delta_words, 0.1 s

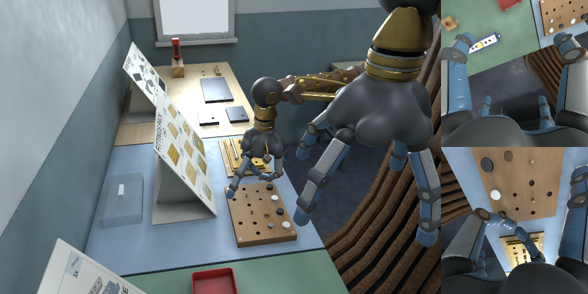R 116 603 729, 0 100 -1, -69 1 73, 8, tips 0 -13 163, 134 0 167, 0 14 163, -134 0 167. L 203 310 349, 0 100 1, -52 0 85, 195, tips 0 110 179, 110 0 179, 0 -110 179, -110 0 179. Base. Camera 672, -1 56 83, 100 2 0

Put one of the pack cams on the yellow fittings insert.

R left 2 up 4 away 54 tipaway 1 close 8t500502498i500500500m500497498r500500500 L right 0 B500500500
